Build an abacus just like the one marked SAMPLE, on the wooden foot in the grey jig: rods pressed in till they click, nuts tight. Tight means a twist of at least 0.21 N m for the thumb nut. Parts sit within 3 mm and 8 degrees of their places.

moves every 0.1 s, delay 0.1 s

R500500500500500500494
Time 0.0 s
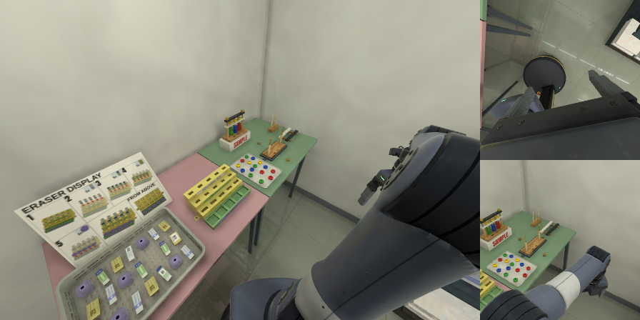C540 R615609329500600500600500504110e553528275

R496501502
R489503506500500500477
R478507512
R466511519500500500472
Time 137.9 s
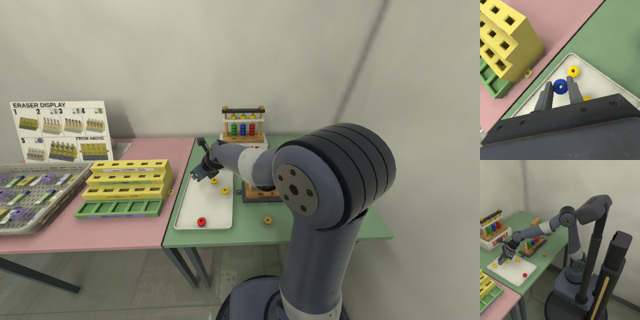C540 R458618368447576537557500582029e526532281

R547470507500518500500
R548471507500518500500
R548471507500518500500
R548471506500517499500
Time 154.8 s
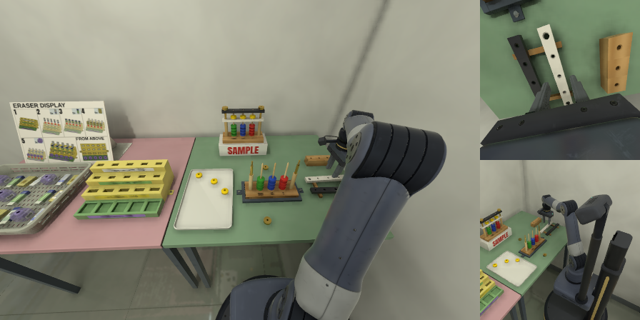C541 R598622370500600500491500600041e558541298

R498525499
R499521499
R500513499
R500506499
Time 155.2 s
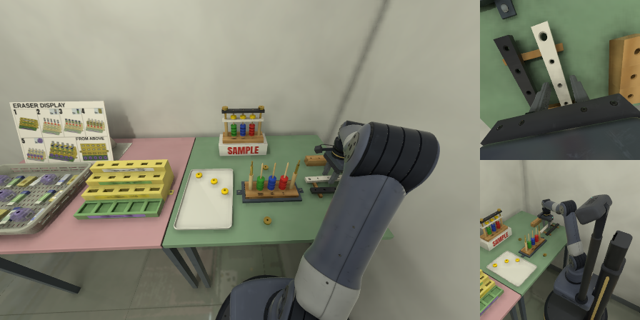C541 R597631370500600500491500600041e559542301

hold
hold
R500499500500500500477
hold
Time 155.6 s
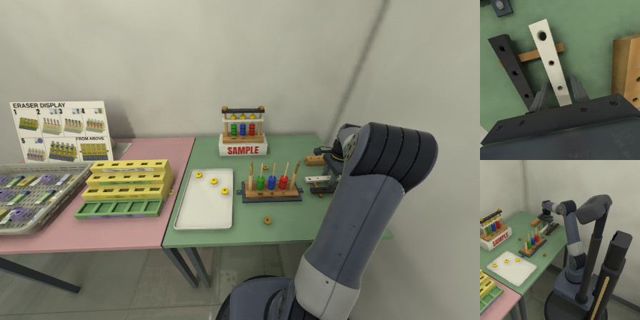C541 R597634370500600500491500600041e560543301

hold
hold
hold
hold
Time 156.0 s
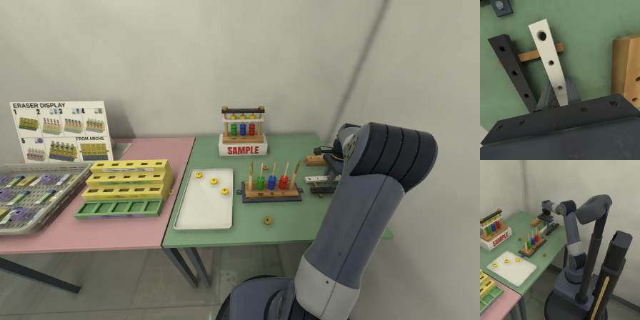C541 R597633370500600500491500600023e560543301

R500500499500500500494
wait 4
R500493499
R499485499
R492475500
R482469500500501500500
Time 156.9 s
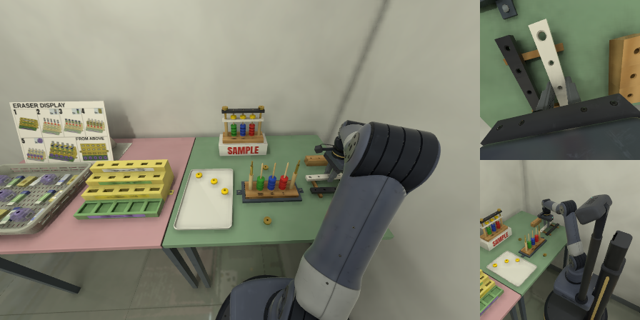C541 R597629370500600500491500600023e559542300

R469469500
R458473500
R454475500500501500500
R453475500
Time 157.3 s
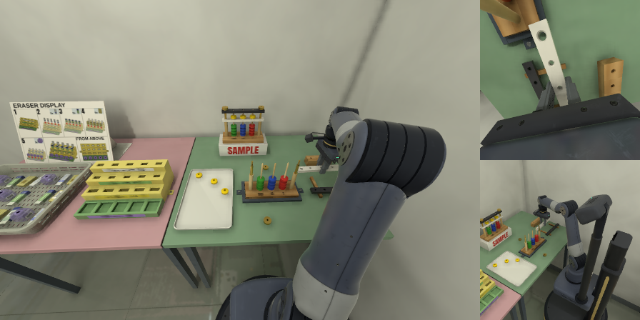C541 R585618370500600500492500600023e552538295

R454476499500501501500
R454476498
R454475496500501501500
R454475493
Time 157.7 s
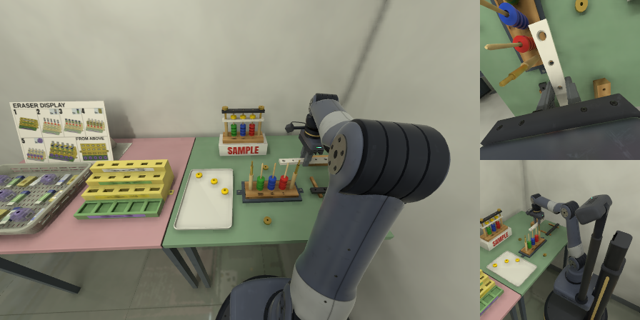C541 R562606370500600500494500600023e544535289

R455476490
R456476488500501500500
R459477486
R463479485500501501500
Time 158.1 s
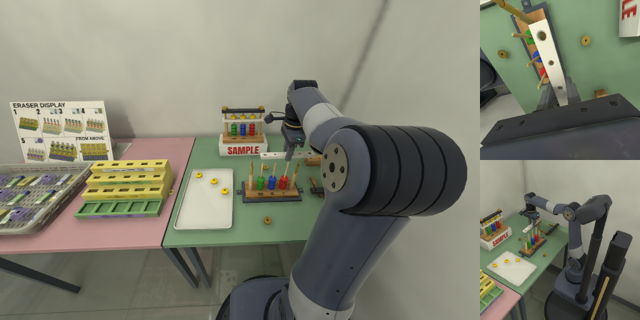C541 R542596366501600501496499600023e539532282

R474484488
R484490493
R493496497
hold
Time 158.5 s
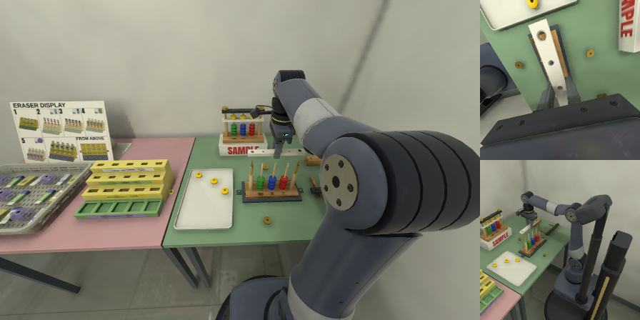C540 R532590363500600501497499600023e537531278

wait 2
R500499500
R500500496
R501502490
R502504487
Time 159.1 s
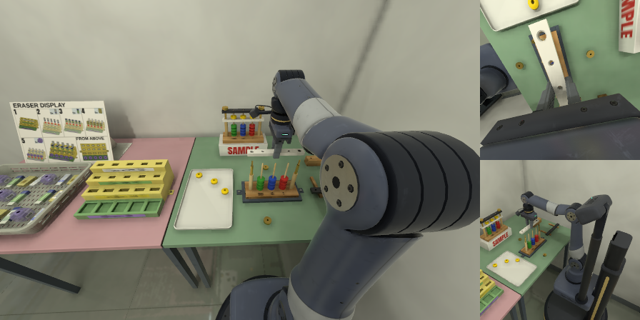C541 R532590361500600500496500600023e536531276

R502506487
R501508491
R500510496
R500511499
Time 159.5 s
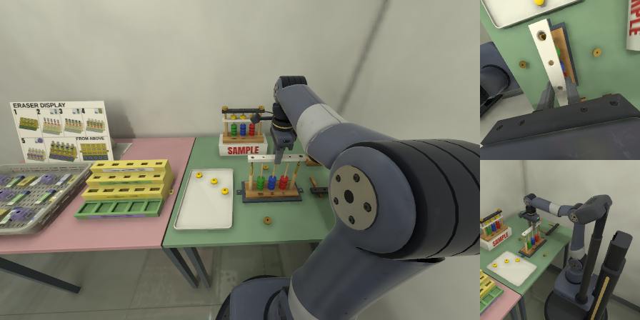C540 R533593358500600501497499600023e537530273

R501512499
R501513500
R500515500
R500517500
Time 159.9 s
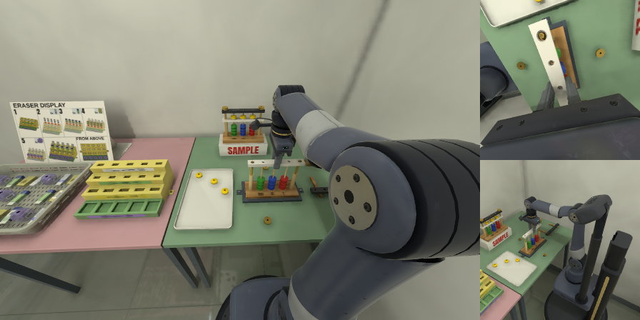C540 R533598357500600500497500600023e537530273

R501522499
R500521499
R500517500
R500510500500500500510
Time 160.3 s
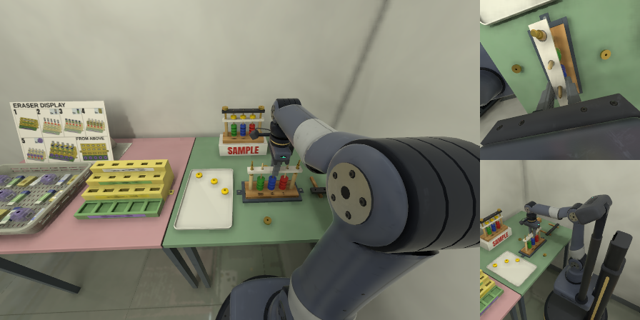C540 R532607357500600500497500600023e537530274

hold
hold
hold
hold
hold
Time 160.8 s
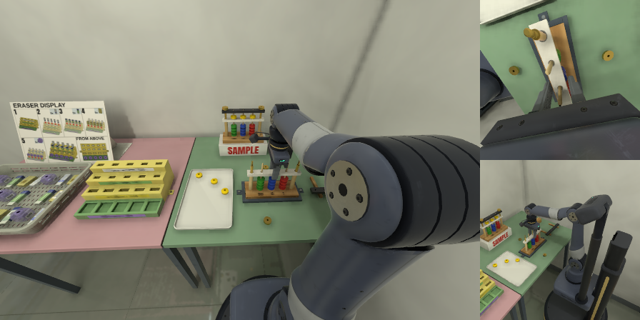C540 R532610358500600500497500600033e537531275

R501493500
R501485500
R501474499
R500464500
R498461502
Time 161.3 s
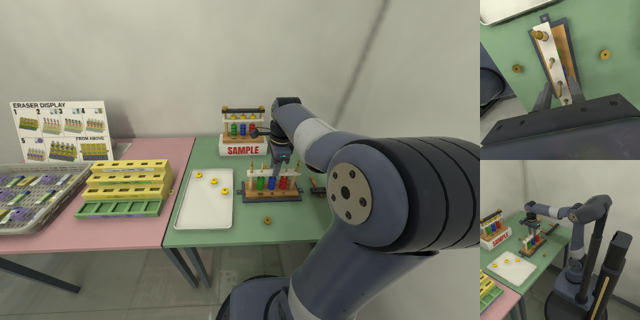C540 R532603357500600500497500600033e537530274

R494465506500501500500
R486480516499506500500
R477495525499510500500
R469509529500513500500
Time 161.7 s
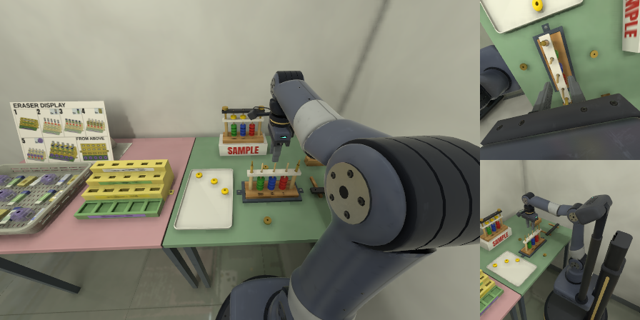C540 R529590361500600500500500600033e536531276

R464517526500515500503
R460524516500516500500
R460528504500516501500
R462530491501515501500
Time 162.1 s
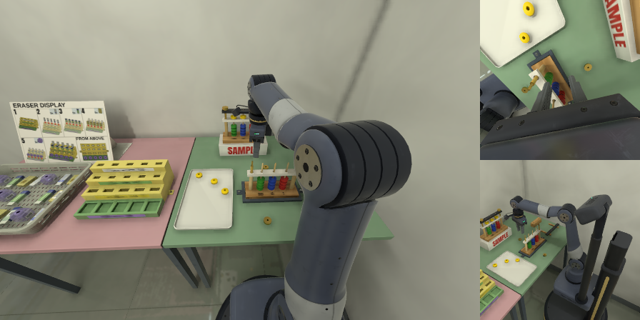C541 R514596370500600499521500598036e531534287

R464532482501514500500
R466532477500513500500
R468531476500513501500
R469529477500513501500
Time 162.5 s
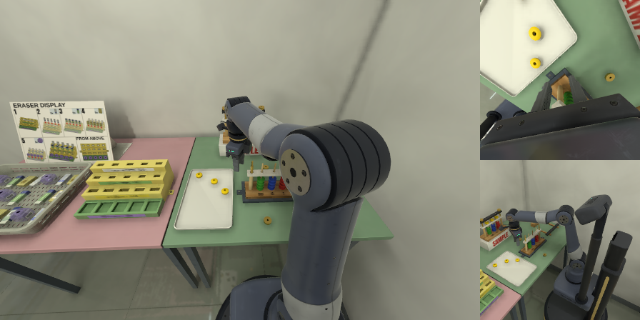C540 R498610365501600500542500591036e527534288

R472527480500512501500
R480520485500508500500
R488511490500505500500
R494505495
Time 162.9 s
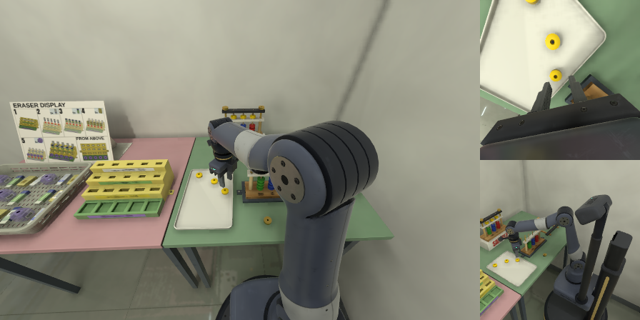C540 R486622357500600500557500582036e524534287

hold
hold
hold
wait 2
R502499500
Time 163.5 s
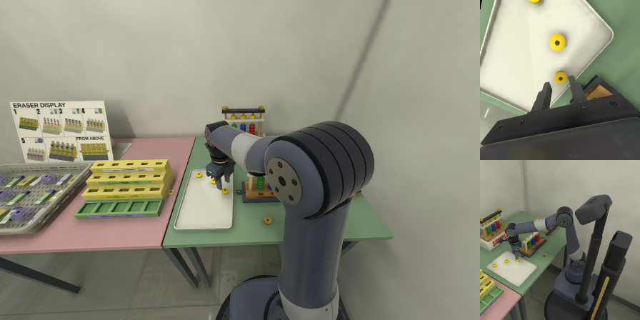C540 R484623356500600500558500581036e523534287

hold
hold
hold
R502506499
R502512499
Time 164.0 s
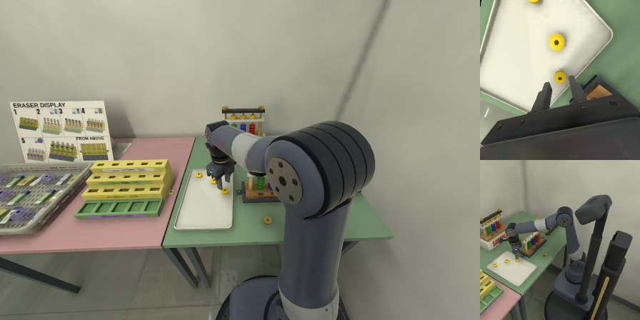C540 R485623356500600500558500581036e523534287

R502518499
R502521499
R502517500
R501510500
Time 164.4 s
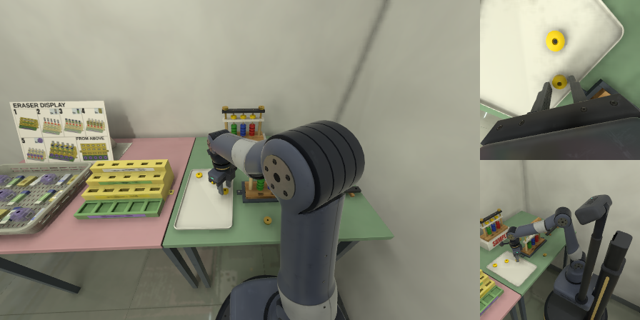C540 R485631356500600500558500581036e522535289

R500504499
hold
hold
R501499500500500501489
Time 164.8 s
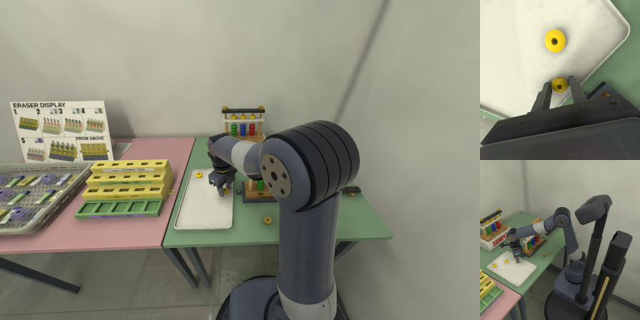C540 R485633356500600500558500581036e521536290

hold
R501500500500500500500
hold
hold
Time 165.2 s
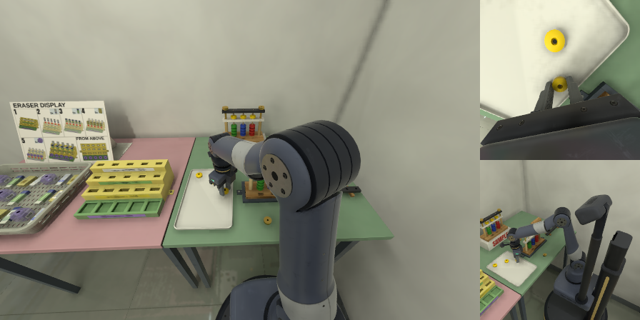C540 R485633356499600500558500581028e522536290

R501500500500500500496
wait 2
R501494500
R501486499
R505475494500502500500
R511467489500504500500
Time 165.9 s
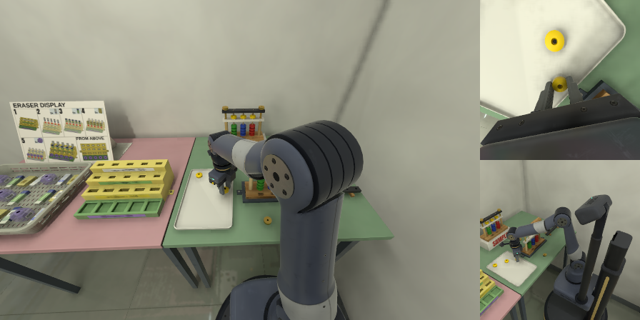C541 R485630354500600500558500581028e522535287

R517463483500506500500
R522463478500507500500
R525462476500508500500
R526462478500509500500
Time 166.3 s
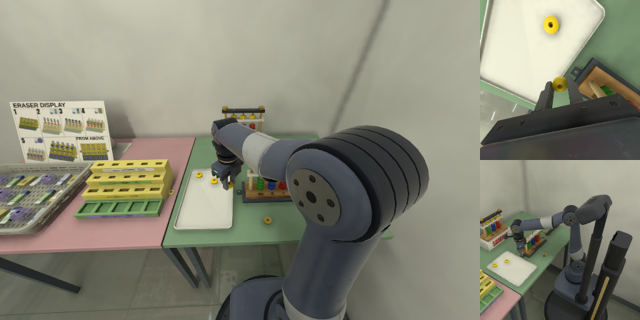C541 R490617349500600500563500577028e529531275

R529464484499509500500
R532466494499510499500
R535471508500511499500
R536477521500510500500
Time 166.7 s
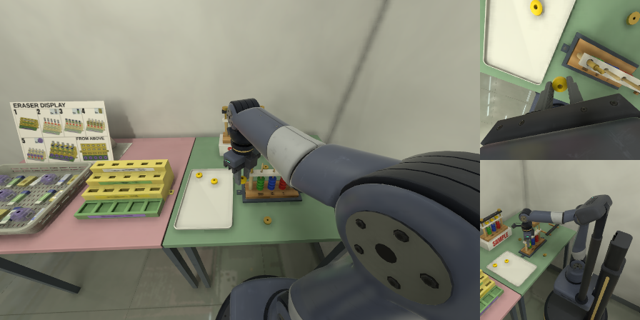C540 R504600343499600500575500566028e536529265

R533485529500509500500
R528491530500508499500
R520494523500505499500
R513496515500503500500
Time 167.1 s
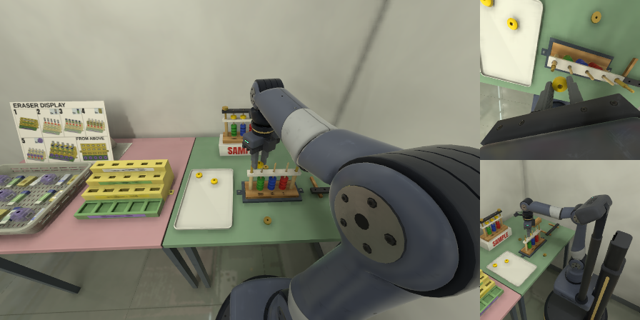C540 R518592353499600500583500555028e536530270

R506498507
R502500502
hold
hold
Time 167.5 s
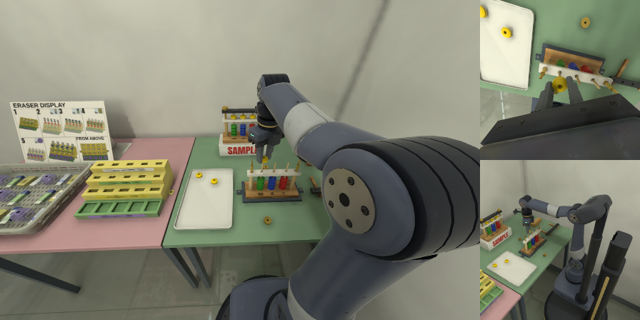C540 R521591357499600500585500553028e535530274

hold
hold
hold
R500500499
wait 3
R500504500
R500509500
R500512500
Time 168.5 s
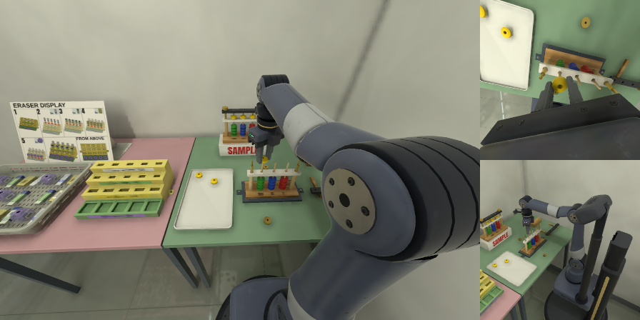C540 R521592357499600500585500553028e535530274

R500514500
R500517500
R501520500
R501518500
